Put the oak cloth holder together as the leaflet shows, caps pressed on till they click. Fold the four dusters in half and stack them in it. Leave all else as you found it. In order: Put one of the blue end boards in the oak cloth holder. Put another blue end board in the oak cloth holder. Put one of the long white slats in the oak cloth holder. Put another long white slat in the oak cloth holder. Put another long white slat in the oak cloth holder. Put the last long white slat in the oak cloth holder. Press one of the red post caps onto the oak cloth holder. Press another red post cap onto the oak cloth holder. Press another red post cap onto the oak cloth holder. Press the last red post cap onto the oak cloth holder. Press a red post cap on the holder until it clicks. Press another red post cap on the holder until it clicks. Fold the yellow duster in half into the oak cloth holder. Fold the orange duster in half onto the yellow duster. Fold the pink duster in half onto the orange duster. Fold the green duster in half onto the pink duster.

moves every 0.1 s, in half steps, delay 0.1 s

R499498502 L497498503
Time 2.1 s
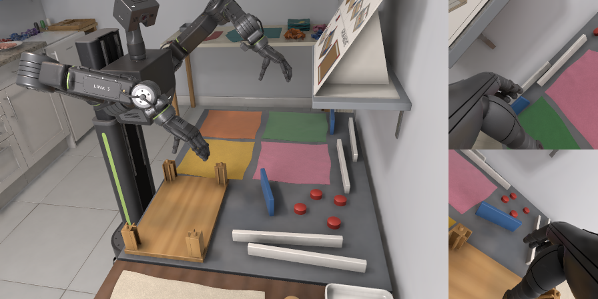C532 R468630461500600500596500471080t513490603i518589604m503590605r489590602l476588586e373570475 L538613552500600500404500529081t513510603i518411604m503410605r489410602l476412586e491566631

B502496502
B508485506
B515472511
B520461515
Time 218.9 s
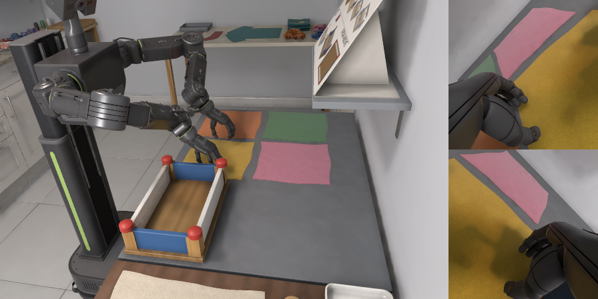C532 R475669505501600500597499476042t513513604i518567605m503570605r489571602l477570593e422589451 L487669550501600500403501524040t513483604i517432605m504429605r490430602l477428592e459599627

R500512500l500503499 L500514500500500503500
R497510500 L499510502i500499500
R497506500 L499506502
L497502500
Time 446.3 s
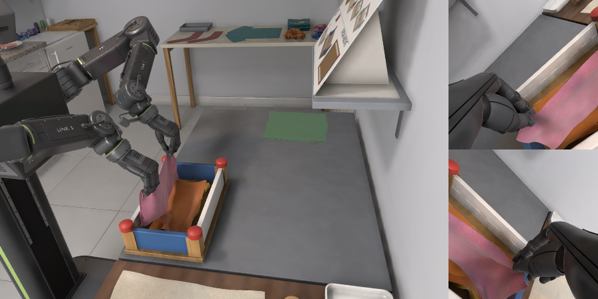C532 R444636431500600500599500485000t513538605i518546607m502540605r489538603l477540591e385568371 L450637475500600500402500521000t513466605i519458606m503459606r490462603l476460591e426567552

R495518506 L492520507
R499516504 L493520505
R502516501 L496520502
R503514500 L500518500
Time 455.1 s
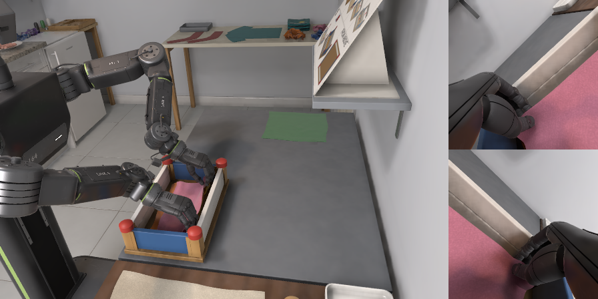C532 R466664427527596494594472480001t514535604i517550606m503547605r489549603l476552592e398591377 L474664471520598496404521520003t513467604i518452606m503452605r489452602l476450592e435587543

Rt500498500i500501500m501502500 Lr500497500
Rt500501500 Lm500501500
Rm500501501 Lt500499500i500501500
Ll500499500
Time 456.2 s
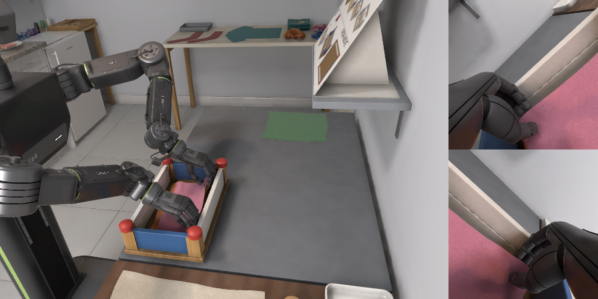C532 R466663427527596494594472480018t513524605i517555605m504554605r490555602l477557591e398590377 L474663471520598496404521520018t513476605i518445605m503445605r489445602l477443591e434587543

R496472502502500504500 L494474501
R493470502502498504500 L494472501
R490468502501498506500t500494500i500506500m500505500r500506500l500506500e493470497 L492470501500498503500t500505500i500495500m500495500r500494500l500494500
R486466502501500508500 L488466503501500506500t500506500i500494500m500494500
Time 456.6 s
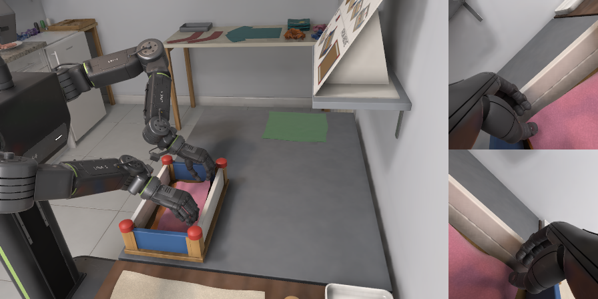C532 R465659427526597495595474480019t513524605i517555605m504556605r490555602l477557591e397588377 L473659471520598496404521520018t513476605i518445605m503445605r489445602l477443591e434584544

R480462502501500511500t500495500 L481464505501500508500
R471460505503500512500m500501500 L474460507502500510500e490466510
R464460507503500515500 L465460508503500512500e488464508
R459458506502500517500 L463458508503500512500
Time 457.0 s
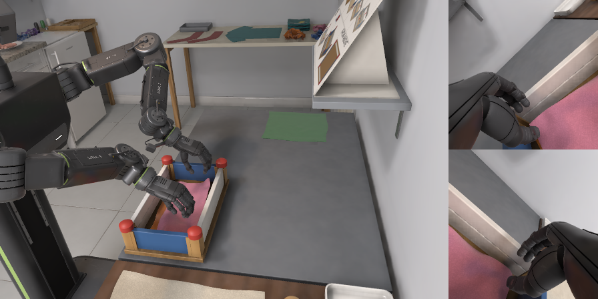C532 R461652428519598496596481480030t512518605i518561605m504561605r490561602l477562591e395582376 L470652472515599497403516520030t512482605i518439605m503439605r489439602l477438591e432580546

R459458506503500518500 L461458510503500515500
R459458506503500518500 L461458510503500515500
R462462506503500518500 L465462508503500512500
R465466505503500515500 L468466508503500512500
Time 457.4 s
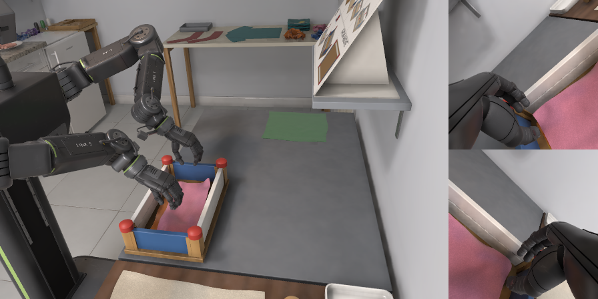C532 R454645429508600498598492480030t512518605i518561605m504561605r490561602l477563591e391575374 L463645474506600498402507520030t512482605i518439605m503439605r489439602l477437591e430573549

R472472506503500512500e488476498 L475472506502500510500
R479480504501500508500 L481478505502500507500
R486486502501500506500 L486486504502500504500
R492492501
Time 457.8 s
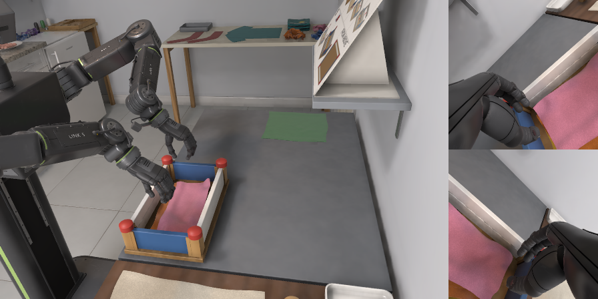C532 R449640430501600500598499480030t512518605i518561605m504561605r490561602l477563591e388571373 L458640475501600500402501520030t512482605i518439605m503439605r489439602l477437591e428570551

hold
hold
hold
B500502500
B500506500
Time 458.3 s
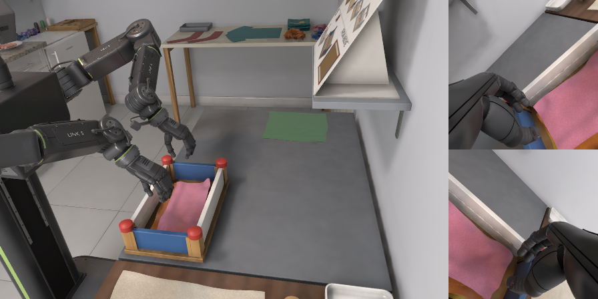C532 R449640430500600500598500480030t512518605i518561605m504561605r490561602l477563591e388570373 L458640475500600500402500520030t512482605i518439605m503439605r489439602l477437591e427569551

B501513500
B501521500
B502528500
B502535501
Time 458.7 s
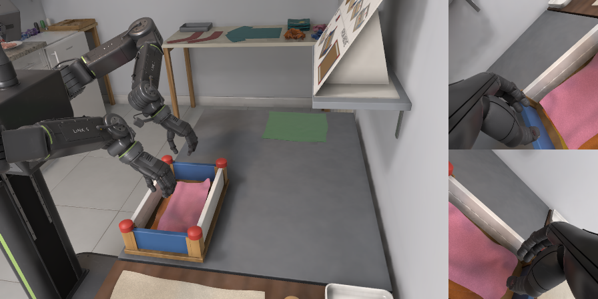C532 R450640436500600500598500480030t512518605i518561605m504561605r490561602l477563591e389570378 L460640481501600501402500520030t512482605i518439605m503439605r489439602l477437591e429569557

B502541501
B503546500
B503551500
B503556501
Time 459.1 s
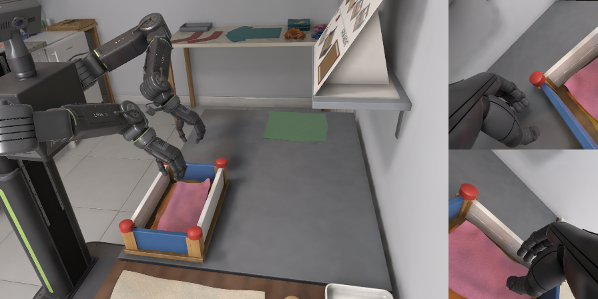C532 R456640455500600500598500480030t512518605i518561605m504561605r490561602l477563591e395570395 L465640500501600500402501520030t512482605i518439605m503439605r489439602l477437591e434569574

B503560501
B504564501
B504567501
B504568501
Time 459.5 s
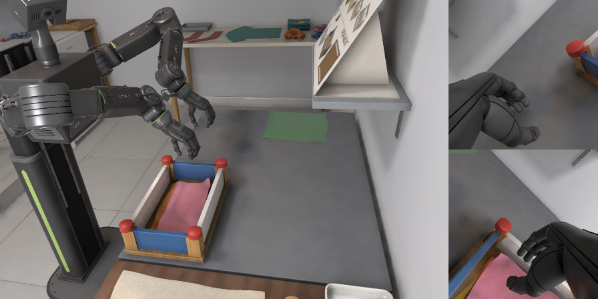C532 R462640477500600500598500480030t512518605i518561605m504561605r490561602l477563591e402570421 L471640523501600500402501520030t512482605i518439605m503439605r489439602l477437591e441569599

B503569501
B504570501
B504570501
B504569501
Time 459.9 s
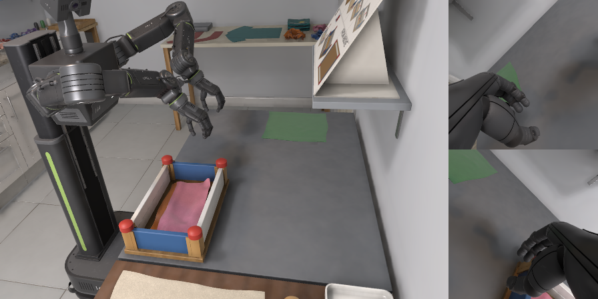C532 R472640511500600500598500480030t512518605i518561605m504561605r490561602l477563591e411570450 L481640557501600500402501520030t512482605i518439605m503439605r489439602l477437591e449569629

B504568500
B504565500
B503561501
B503557501
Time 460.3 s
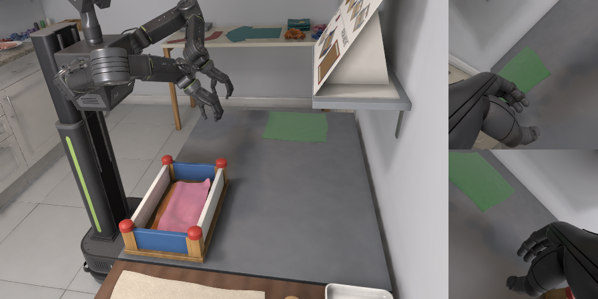C532 R480640540500600500598500481030t512518605i518561605m504561605r490561602l477563591e419570479 L489640586500600500402500519030t512482605i518439605m503439605r489439602l477437591e457569658

B503553501
B503549500
B502543500
B502537501
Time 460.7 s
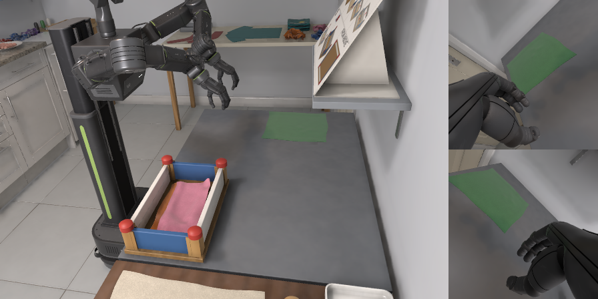C532 R486640562500600500598500481030t512518605i518561605m504561605r490561602l477563591e426570502 L495640608500600500402500519030t512482605i518439605m503439605r489439602l477437591e463569681

B502530501
B501523500
B501516500
B501510500
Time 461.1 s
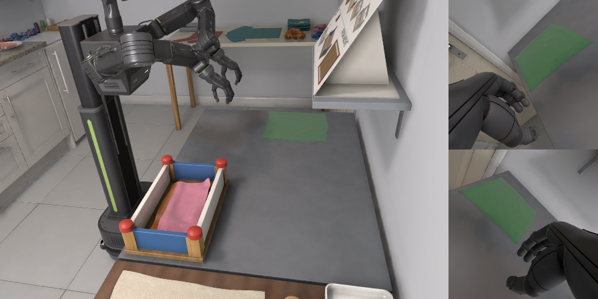C532 R490640574500600500598500481030t512518605i518561605m504561605r490561602l477563591e429570516 L499640620500600500402500519030t512482605i518439605m503439605r489439602l477437591e467569694

hold
hold
hold
hold
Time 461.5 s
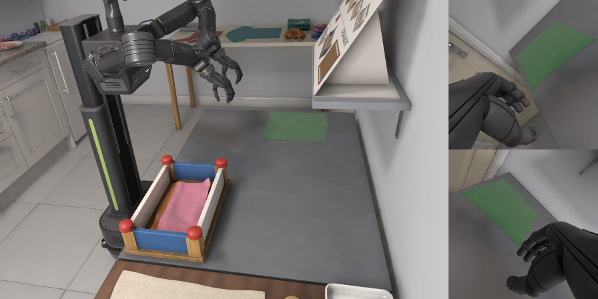C532 R490640576500600500598500481030t512518605i518561605m504561605r490561602l477563591e430570518 L499640621501600500402500519030t512482605i518439605m503439605r489439602l477437591e468569697

hold
R512502497t500498500i500501500m500502500r500501500l500502500 L512502497t500501500i500499500m500499500r500499500l500498500
R529506490t500493500i500507500m500507500r500507500l501506500 L529506493t500507500i500493500m500493500r500493500l500494500
R551512482t500492500i500508500m500508500r500508500l500508500 L553512486t500508500i500492500m500492500r500492500l500492500
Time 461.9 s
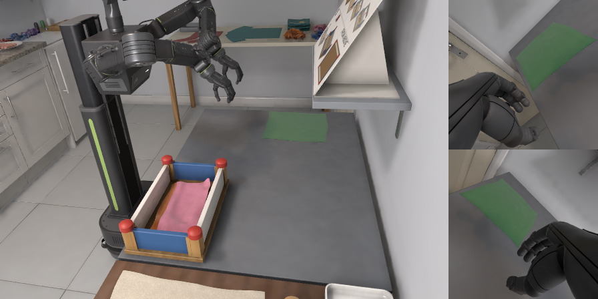C532 R491640576500600500598500481030t512518605i518561605m504561605r490561602l477563591e430571518 L500640621501600500402501519030t512482605i518439605m503439605r489439602l477437591e468570697

R566516476500502497500i500506500 L569516481498502499500
R575516473l500503500e523520516 L578516480e518520465
R578516473e525520520 L580518480e517520463
R577520475e528522523 L580520480e518524458
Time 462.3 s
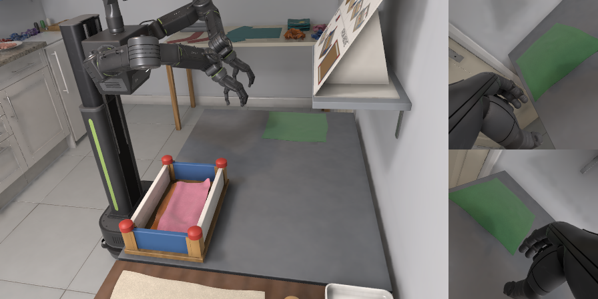C532 R504643571500600500598500480046t512510605i518568605m503569605r490569602l477571592e433574520 L513643617500600500402500520046t512490605i518432605m503431605r489431602l477429591e470573693

R574524475500502497500e530528524 L578524480500502497500e519530457
R567526477 L571526482
R558528482 L560528486
R550530486 L550530489498500496500
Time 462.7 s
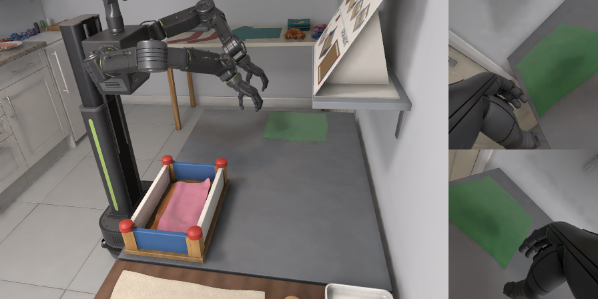C532 R517648566500600500598500479046t512510605i518568605m503569605r490569602l477571592e438578524 L527648614500600500402500521046t512490605i518431605m503431605r489431602l477429591e474577685

R544532489 L546534491
R543536491500500497500 L543536491
R540536491 L540536491
R536534493 L536534490
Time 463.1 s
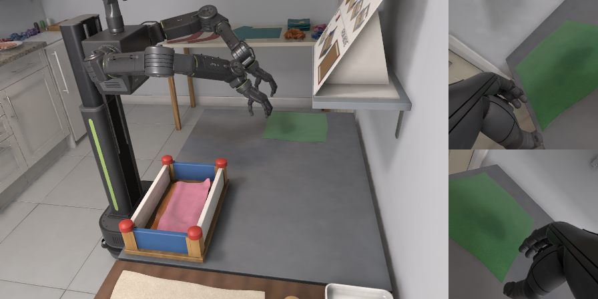C532 R526654564501600500598499479046t512510605i518568605m503569605r490569602l477571592e442584528 L536654612501600500402501521046t512490605i518431605m503431605r489431602l477429591e476583680

R531528494 L531528494
R521522496 L522520495
R515514497 L515514497
Re507504513
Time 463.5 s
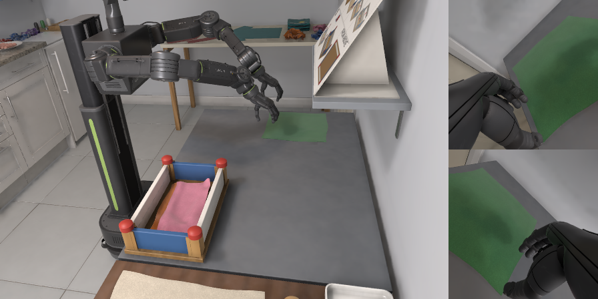C532 R531659563501600500598499479046t512510605i518568605m503569605r490569602l477571592e445589531 L541659611501600499402502521046t512490605i518431605m503431605r489431602l477429591e477589675

hold
hold
hold
hold
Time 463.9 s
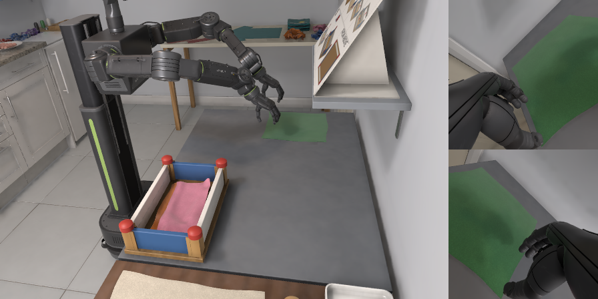C532 R532660563502600500598498479046t512510605i518568605m503569605r490569602l477571592e446589533 L542660610502600499402502521046t512490605i518431605m503431605r489431602l477429591e477590675

R499508502 L502508501e503506487
R499520502 L502520501e501508486
R499534502498500499500 L504534501e501522486
R499544502 L506542502e505534481
R499550502 L507548501e503538480
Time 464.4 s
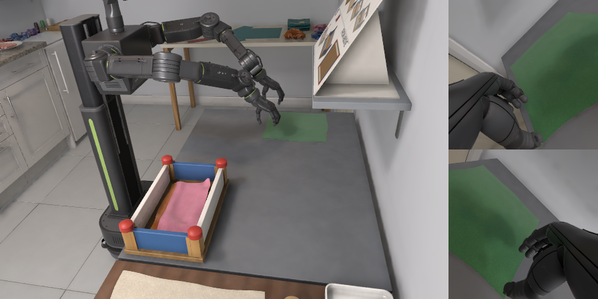C532 R532663563502600500598498479046t512510605i518568605m503569605r490569602l477571592e447591533 L543663610502600499402502521046t512490605i518431605m503431605r489431602l477429591e477591673

R499548502 L507546501
R499536502 L502536501
R499522502 L499522502
R499512502 L499514502
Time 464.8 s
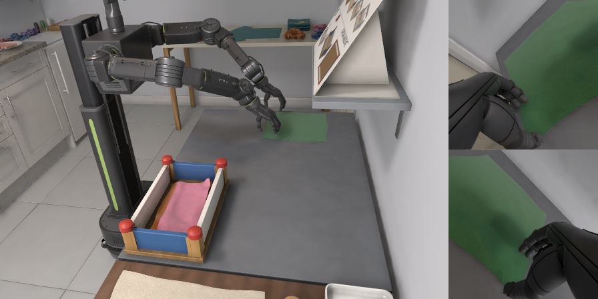C532 R533672563502600499598498479046t512510605i518568605m503569605r490569602l477571592e448596535 L544672610502600499402502521046t512490605i518431605m503431605r489431602l477429591e478597671

R497510500 L497510500
R497508500 L497510500
R497508500 L497508500
R497506500 L497506500
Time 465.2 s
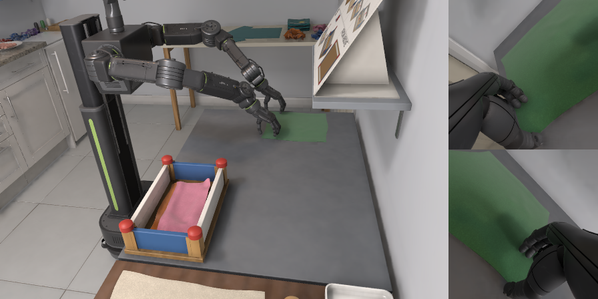C532 R533674563502600499598498479046t512510605i518568605m503569605r490569602l477571592e448598536 L544674611502600499402502521046t512490605i518431605m503431605r489431602l477429591e478598670

R497504500
hold
hold
hold
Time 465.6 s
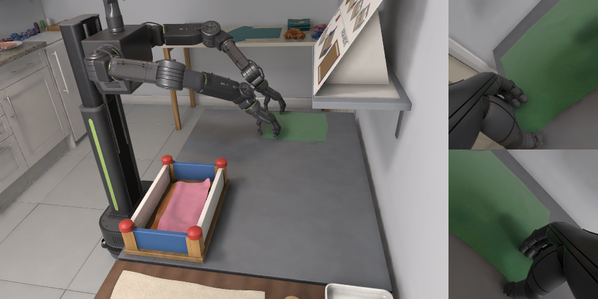C532 R533675563502600499598498479046t512510604i518568605m503569605r490569602l477571592e448598536 L544675611502600499402502521046t512490605i518431605m503431605r489431602l477429591e478599670

R500502500t500506500i500495500m500495500r500495500l500494500 L500502500t500494500i500505500m500505500r500505500l500506500
R503502500 L503502500
R504502498i500495500m500495500 L506502499502498501500i500505500r500505500l500506500
R504502498500500500500i500495500m500495500r500495500l500495500 L506502499i500505500m500505500r500505500l500506500
R506502499i500495500m500495500l500495500 L506502499t501495500i500505500m500505500r500506500l500506500
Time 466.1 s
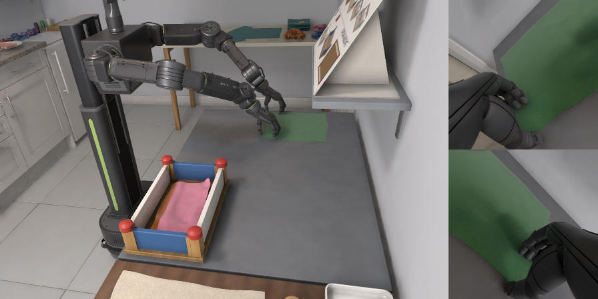C532 R533675563502600499598498479040t512511605i518564605m504565605r490565602l477565592e448599536 L545675610502600500402502520040t512488605i518436605m503435605r489436602l477435591e478599669

R506502499t500505500m500495500r500496500l500495500 L504502501t501495500i500505500r500506500l500506500
R504502498i500496500m500495500r500496500l500495500 L504502501t500495500i500505500m500505500r500506500l500505500
R504502498t501506500i500496500m500495500r500496500l500495500 L504502501t500494500i500506500m500505500r500506500l500505500
R504502498t501506500i500496500m500495500r500496500l500495500 L504502501t500494500i499506500m500505500r500506500l500505500
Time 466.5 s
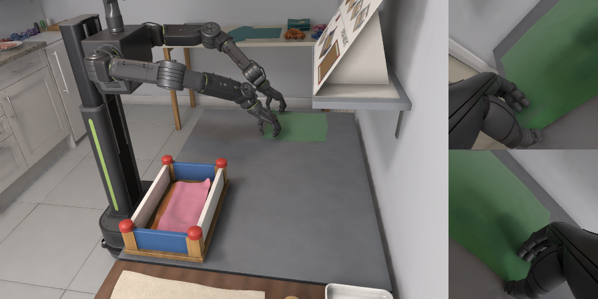C532 R534675563502600499598498480034t512512605i518559605m504560605r490560602l477559592e449599537 L546675610501600500402501520032t512485605i518441606m503440605r489442602l477442592e478600668

R506502499t500507500i500495500m500495500r500496500l500495500 L503502500t500494500i499506500m500505500r500506500l500505500
R506502499t500507500i500496500m500495500r500496500l500495500 L503502500t500493499i499507499m500505500r500506500l500505500
R504502498t500508499i500495500m500494500r500496500l500495500 L504502501t500493499i500507499m500505500r500506500l500505500
R504502498t500509499i500495500m500494500r500496500l500495500 L504502501t500494499i500507499m500505500r500506500l500505500
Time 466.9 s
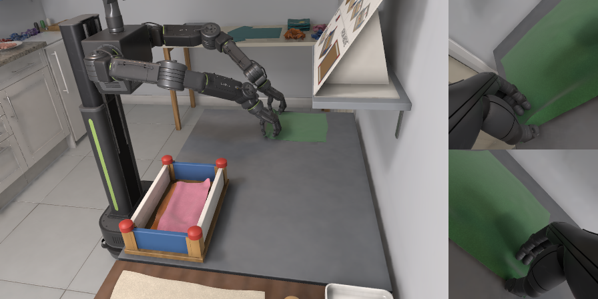C532 R535674563502600499598498480026t512515605i518553605m504555606r490555602l477553592e449600538 L547675610501600500402501520020t512478605i518445606m504446605r489450603l476448592e477600667

R504502498t500509499i500495500m500494499r500496500l500495500 L504502501t500496500i500506500m500505500r500506500l501505500
R503502500t500506500i500495500m500494500r500496500l500495500 Lt500496500i500506500m500505500r500506499l501505500
R503502500t500505500i500495500m500495500r500496500l500495500 L502502501i500506499m500505500r500506499l500505500
R503502500t500505500i500495500m500495500r500496500l501495500 L502502501t500496500i500507499m500505500r500505500l500505500
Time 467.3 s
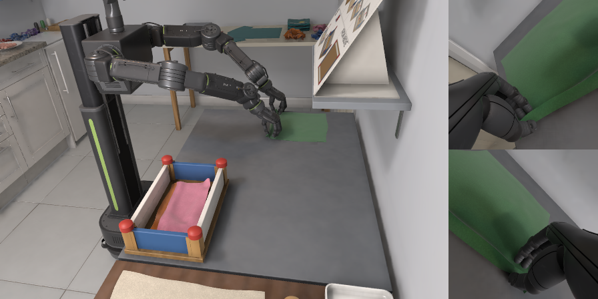C532 R537675563502600499598498480013t512523604i517548605m504550605r490551602l476548592e449601539 L548675610501600500402501520010t513473604i518451606m504451605r489456603l477453592e477601666

Rt500505500i500495500m500494500r500496500l501495500 L503502500t500496500i500507499m500505500l500505500
R500502500t500505500i500495499m500494500r500496500l501496500 Lt500495500i500506499m500505500
Rt500506500i500494499m500499500r500496500l500497500 Lt500493500i500507499m500506500
Rt500508499m500500499r500496500 Lt500498499m500506499
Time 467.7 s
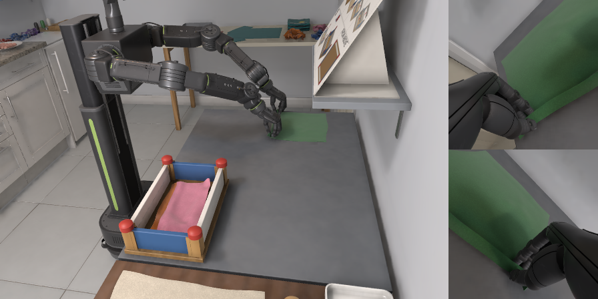C532 R538674562502600499598498480004t512527605i518543606m503545606r490546602l477541592e450601540 L549674609501600500402501520003t512472605i518456606m503456606r489461603l477460592e477602665

Rt501510497m500496498r500494500 Lt501489497i499506498m500503498
Rt502521492i499491496m500491497 Lt502476491i498512495m500506496
Rt504531486i498486493m501488495 Lt504466484i497516492m501508495
Rt504534483i498485492m501487494 Lt505465483i497516492
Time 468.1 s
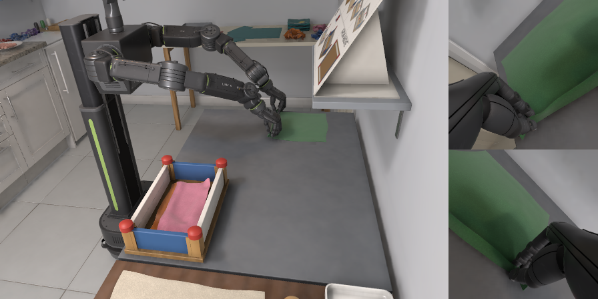C532 R538674563502600499598498480003t513527605i518540605m503546606r490540602l477540592e450601540 L549674609501600500402501520000t512471605i518460605m503459605r489461603l477461592e477602665

Rt504532484 Li497516492
hold
Rt504531485
hold
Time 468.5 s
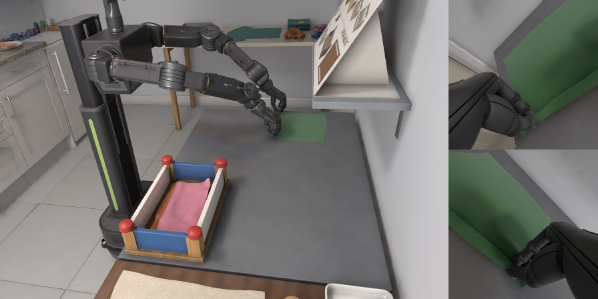C532 R538674563502600499598498480000t512531605i517541605m501542605r490538602l477540592e450601540 L549674609501600500402501520000t512469605i518459605m502458606r489461603l477461592e477602665

hold
R498500499 L497502503
R498498499 L497500503
R498494499502500501500 L497496503500502500500
R497488500 L496490502
R497482500500500503500 L496484502500502503500
R497478500500500503500m503491496 L496478502
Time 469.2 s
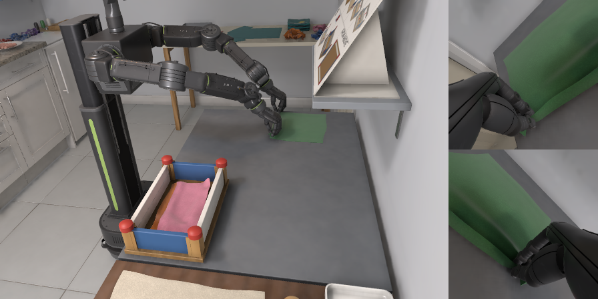C532 R538674562501600500598499480000t512532604i517542605m501542605r490538602l477540592e450601539 L549674609501600500402501521000t512469605i518459605m502458606r489461603l477461592e477601666

R496474499i498482491 L496472502
R496470499 L496468502
R496464499 L496464502
R497462500 L496462499
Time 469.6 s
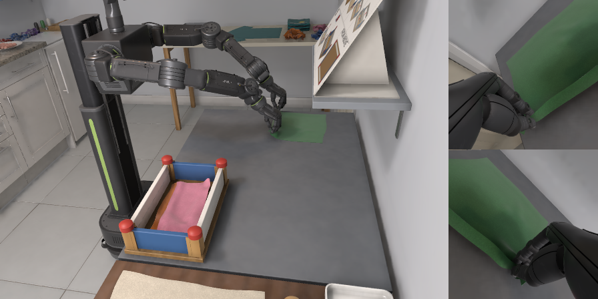C532 R538670562500600500598500480000t513532604i519542606m506542606r490538602l477540592e449598538 L549670610500600500402500521000t512469605i518459605m502458606r489461603l477461592e478599667

R496462502m498491495 L496462499
R497462500e500478500 L494462501e498474499
R497464500 L496464502e500480500
R496468499 L496468502e498480499
